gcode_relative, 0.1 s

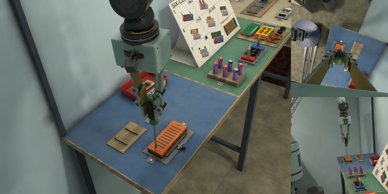R 609 111 197, -1 -5 -100, 98 18 -2, 30. Base. Camera 186 601 771, 52 -58 -63, -78 -61 -8

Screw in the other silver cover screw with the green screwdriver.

G91 G1 X0.5 Y-0.1 Z-0.1 A0.2 B0.1 C8.7 S0.0
